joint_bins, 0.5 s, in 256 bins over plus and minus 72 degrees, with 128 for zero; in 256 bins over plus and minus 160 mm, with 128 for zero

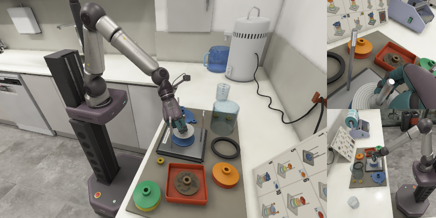R joints 9 20 5 109 -63 32 120, 574 -106 97, 32 10 -94, 38 -93 3, 20, tips 15 28 124, 24 64 125, 6 63 124, -10 43 56, -22 42 51. Torso joints 726. Base. Camera 689 -626 567, -29 76 -57, 94 33 -5

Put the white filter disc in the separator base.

126 134 125 131 111 124 149 14 128 128 128 128 128 128 128 128 128 128 128 128 128 128 128 127 128 128 128
